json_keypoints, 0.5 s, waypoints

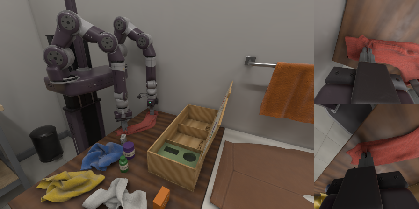R 247 -13 19, 0 0 -100, 57 82 0, 4. L 283 251 19, 0 1 -100, 31 -95 -1, 4. Base. Camera 813 -585 532, -46 79 -41, 87 50 -1
{"right": {"points": [247.7, -12.4, 138.8, 240.5, -22.4, 18.8, 254.0, -2.8, 18.7]}, "left": {"points": [283.0, 249.8, 139.1, 287.2, 239.6, 19.0, 279.7, 262.3, 19.2]}, "base": [0.0, 0.0, 0.000]}

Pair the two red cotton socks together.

{"right": {"points": [246.0, -13.7, 138.1, 239.7, -22.5, 18.1, 251.6, -5.1, 18.1]}, "left": {"points": [283.3, 250.4, 137.1, 286.8, 240.8, 17.1, 280.0, 261.1, 17.1]}, "base": [-0.1, 0.0, 0.001]}
